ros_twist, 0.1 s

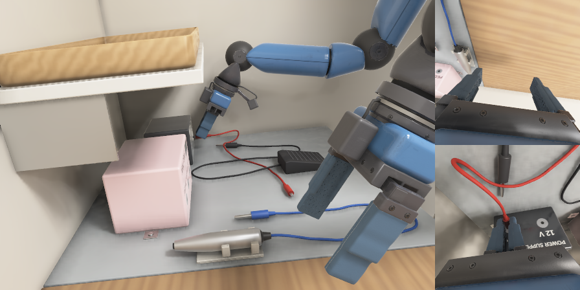R 678 -276 51, 53 1 -85, -2 100 0, 11. L 529 320 124, 53 0 -85, 0 100 0, 94. Camera 626 612 336, 1 -94 -35, -99 2 -10

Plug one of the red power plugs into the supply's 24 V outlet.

right_twist: {linear: {x: 0.060, y: 0.000, z: 0.007}, angular: {x: 0.00, y: 0.00, z: 0.00}}
right_gripper: {position: 0.000}
left_twist: {linear: {x: 0.000, y: 0.000, z: 0.000}, angular: {x: 0.00, y: 0.00, z: 0.00}}
left_gripper: {position: 0.094}
